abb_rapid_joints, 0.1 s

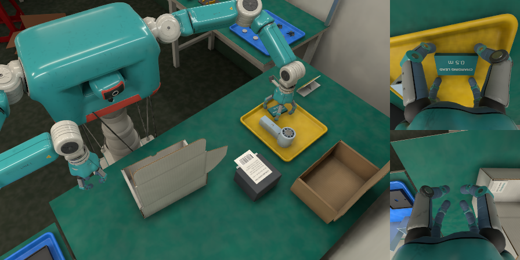R joints 74 53 -57 126 86 -98 41, 372 -166 142, 6 1 -100, 70 71 4, 31, tips 0 -22 123, 22 0 123, 0 22 123, -22 0 123. L joints 45 93 -66 83 101 -65 -49, 390 614 18, -1 0 -100, -67 75 0, 91, tips 0 52 123, 52 0 124, 0 -52 123, -52 0 123. Torso joints 358. Base. Camera 869 -97 941, -50 30 -81, 52 86 0
T_ROB_R: MoveAbsJ [73.6,52.6,-57.4,125.8,86.4,-98.2,41.1], vmax, fine, tool0;
T_ROB_R: g_MoveTo 31.2;
T_ROB_R: Set_thumb [0.0,-22.2,123.3];
T_ROB_R: Set_index [22.2,0.0,123.0];
T_ROB_R: Set_middle [0.0,22.4,122.8];
T_ROB_R: Set_ring [-22.4,0.0,123.0];
T_ROB_L: MoveAbsJ [44.7,93.2,-66.0,82.9,100.9,-64.6,-49.2], vmax, fine, tool0;
T_ROB_L: g_MoveTo 90.8;
T_ROB_L: Set_thumb [0.0,52.1,122.9];
T_ROB_L: Set_index [52.0,0.0,123.6];
T_ROB_L: Set_middle [0.0,-52.1,123.4];
T_ROB_L: Set_ring [-51.9,0.0,123.2];
Set_torso [358.0];
Set_base [0.0,0.0,0.0];

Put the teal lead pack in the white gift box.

T_ROB_R: MoveAbsJ [73.7,52.4,-57.6,125.5,86.4,-98.2,41.1], vmax, fine, tool0;
T_ROB_R: g_MoveTo 31.3;
T_ROB_R: Set_thumb [0.0,-22.7,123.5];
T_ROB_R: Set_index [22.7,0.0,123.3];
T_ROB_R: Set_middle [0.0,22.8,123.1];
T_ROB_R: Set_ring [-22.9,0.0,123.3];
T_ROB_L: MoveAbsJ [44.1,92.1,-66.2,81.7,100.6,-63.8,-49.6], vmax, fine, tool0;
T_ROB_L: g_MoveTo 91.3;
T_ROB_L: Set_thumb [0.0,52.1,123.0];
T_ROB_L: Set_index [52.4,0.0,123.5];
T_ROB_L: Set_middle [0.0,-52.4,123.3];
T_ROB_L: Set_ring [-52.0,0.0,122.9];
Set_base [0.1,0.0,0.0];
